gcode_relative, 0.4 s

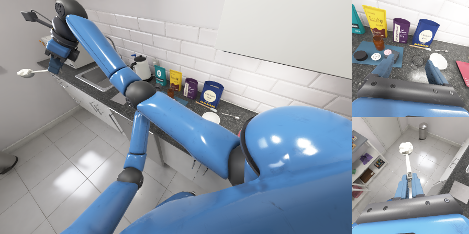R 710 166 495, 20 68 -70, 96 -28 0, 13. L 588 -277 234, 34 -81 -47, -91 -41 5, 83. Base. Head -29 50. Camera 98 -37 724, 56 -31 -77, -48 -88 0

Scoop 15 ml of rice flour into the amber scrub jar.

T1 G91 G1 X0.0 Y0.0 Z0.0 A0.0 B0.0 C0.0 S0.0
M100 (base) 54.8 38.3 -3.4
